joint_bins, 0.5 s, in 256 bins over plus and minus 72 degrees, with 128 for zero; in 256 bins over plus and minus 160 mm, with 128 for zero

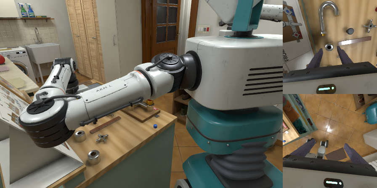R joints 128 50 -102 111 -61 97 -120, 383 -216 260, 0 0 -100, 0 -100 0, 128. L joints 111 116 -104 114 84 -98 31, 236 557 75, 1 -1 -100, 55 -83 1, 62. Torso joints 367. Base. Camera -369 389 481, 89 -16 -42, -18 -98 -2

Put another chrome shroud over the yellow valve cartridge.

128 128 128 128 128 128 128 255 128 130 123 128 125 133 127 123 129 128 128 128
